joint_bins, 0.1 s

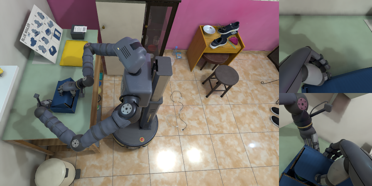R joints 74 18 -85 120 16 -98 94, 510 37 136, 38 13 -92, 92 -3 38, 53, tips 17 11 125, 21 78 126, 4 80 125, -13 82 122, -27 78 109. L joints 69 31 -73 72 90 -52 53, 645 50 60, -29 -70 -66, -93 3 37, 5, tips 15 -37 125, 21 -57 125, 4 -57 126, -12 -58 121, -27 -60 109. Torso joints 604. Base. Camera 88 562 1184, -8 -47 -88, -100 1 8

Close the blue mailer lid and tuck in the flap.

127 128 120 130 115 127 133 101 128 128 128 128 128 128 128 128 128 128 128 128 128 128 128 128 128 128 128 128 128 128 19 128 128 128 128 128 128 128 128 128 128 128 128 128 128 128 128 128 128 128
